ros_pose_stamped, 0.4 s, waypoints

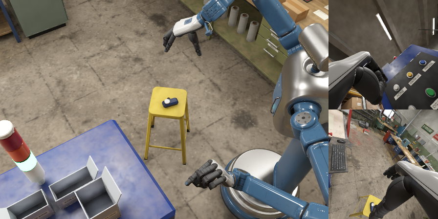R 694 20 1486, 0 0 -100, 100 0 0, 136, tips 21 -16 175, 30 148 177, 6 149 178, -18 150 173, -40 147 146. L 548 665 1397, 75 66 6, -10 20 -97, 0, tips 30 -62 114, 24 -68 177, 9 -62 106, -14 -57 94, -32 -55 85. Camera 533 1193 2577, 13 -58 -80, -98 -21 0
right_pose: {position: {x: 0.6937, y: 0.0203, z: 1.4857}, orientation: {x: -0.707, y: -0.707, z: 0.001, w: 0.000}}
right_gripper: {position: 0.1363}
right_thumb: {thumb_x: 0.0212, thumb_y: -0.0155, thumb_z: 0.1753}
right_index: {index_x: 0.0299, index_y: 0.1484, index_z: 0.1770}
right_middle: {middle_x: 0.0056, middle_y: 0.1492, middle_z: 0.1779}
right_ring: {ring_x: -0.0178, ring_y: 0.1497, ring_z: 0.1727}
right_little: {little_x: -0.0399, little_y: 0.1470, little_z: 0.1459}
left_pose: {position: {x: 0.5479, y: 0.6651, z: 1.3972}, orientation: {x: -0.591, y: 0.349, z: -0.224, w: 0.692}}
left_gripper: {position: 0.0000}
left_thumb: {thumb_x: 0.0302, thumb_y: -0.0622, thumb_z: 0.1143}
left_index: {index_x: 0.0243, index_y: -0.0684, index_z: 0.1770}
left_middle: {middle_x: 0.0090, middle_y: -0.0620, middle_z: 0.1058}
left_ring: {ring_x: -0.0144, ring_y: -0.0572, ring_z: 0.0942}
left_little: {little_x: -0.0315, little_y: -0.0547, little_z: 0.0848}

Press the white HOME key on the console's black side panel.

right_pose: {position: {x: 0.6955, y: 0.0223, z: 1.4849}, orientation: {x: -0.707, y: -0.707, z: 0.002, w: 0.000}}
left_pose: {position: {x: 0.5432, y: 0.6608, z: 1.3961}, orientation: {x: -0.593, y: 0.349, z: -0.223, w: 0.691}}
left_thumb: {thumb_x: 0.0310, thumb_y: -0.0619, thumb_z: 0.1150}
left_index: {index_x: 0.0242, index_y: -0.0682, index_z: 0.1771}
left_middle: {middle_x: 0.0090, middle_y: -0.0620, middle_z: 0.1057}
left_ring: {ring_x: -0.0144, ring_y: -0.0572, ring_z: 0.0941}
left_little: {little_x: -0.0315, little_y: -0.0547, little_z: 0.0847}
